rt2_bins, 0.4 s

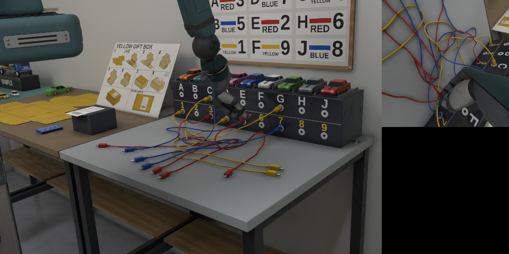R 605 83 83, 54 -49 -68, 0 81 -59, 0, tips 15 36 124, 16 56 126, 7 45 63. Base. Camera -28 -909 407, 41 87 -28, 89 -44 -7

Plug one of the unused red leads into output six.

0 161 147 98 113 147 161 255 128 128 128 128 128 128 128 128 128 128 128 128
